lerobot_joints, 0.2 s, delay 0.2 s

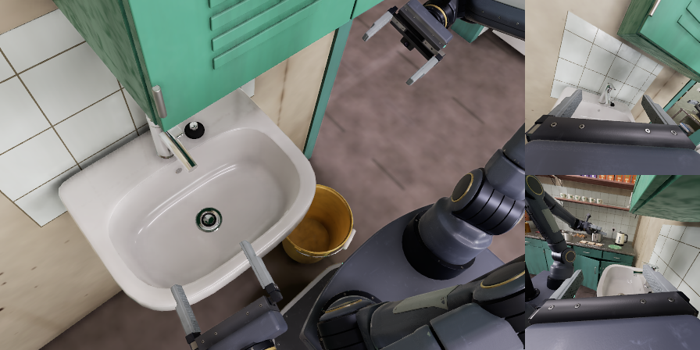R joints 68 15 55 97 50 95 58, 379 -187 1235, -5 100 -7, 97 7 23, 110. L joints 66 -36 -12 133 75 86 86, 276 334 1236, 97 -25 -7, -21 -91 36, 110. Torso joints 519. Camera 128 414 1862, 31 -34 -89, -67 -74 5
{"right_j1.pos": 67.6, "right_j2.pos": 15.1, "right_j3.pos": 55.1, "right_j4.pos": 97.4, "right_j5.pos": 50.4, "right_j6.pos": 95.1, "right_j7.pos": 57.9, "right_grip.pos": 100, "left_j1.pos": 66.0, "left_j2.pos": -36.5, "left_j3.pos": -11.8, "left_j4.pos": 132.6, "left_j5.pos": 74.6, "left_j6.pos": 86.1, "left_j7.pos": 85.7, "left_grip.pos": 100, "t1.pos": 518.9}

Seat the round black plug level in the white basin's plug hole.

{"right_j1.pos": 66.8, "right_j2.pos": 15.2, "right_j3.pos": 54.9, "right_j4.pos": 98.1, "right_j5.pos": 50.2, "right_j6.pos": 92.9, "right_j7.pos": 57.7, "right_grip.pos": 64, "left_j1.pos": 66.0, "left_j2.pos": -36.5, "left_j3.pos": -11.8, "left_j4.pos": 132.6, "left_j5.pos": 74.6, "left_j6.pos": 86.1, "left_j7.pos": 85.6, "left_grip.pos": 100, "t1.pos": 518.9}
